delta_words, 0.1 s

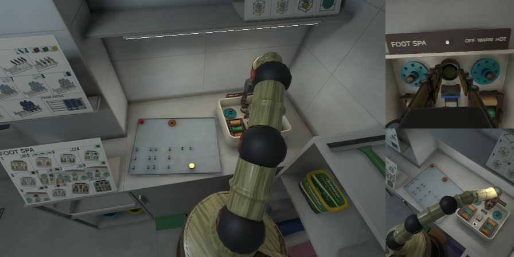R 343 827 800, 0 100 0, 99 0 15, 41. Base. Camera 1738, 0 81 59, 100 0 0

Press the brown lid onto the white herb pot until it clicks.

R left 7 up 29 near 1 close 8
